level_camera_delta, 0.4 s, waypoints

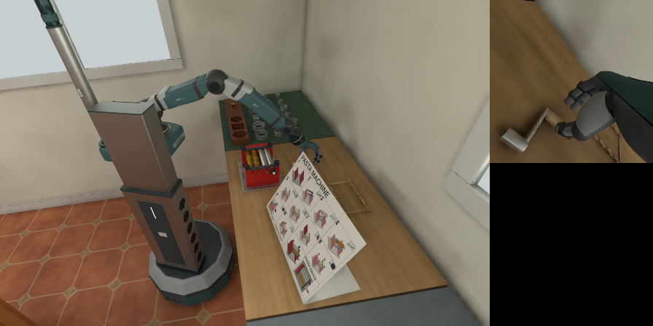R 255 817 1009, 3 98 -17, 99 0 15, 34, tips 15 23 124, 24 72 125, 6 72 126. Base. Camera 865, -5 62 78, 100 8 0

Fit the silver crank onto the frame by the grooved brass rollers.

R497530500500500500499t500500500i500500500m500500500 B501500500
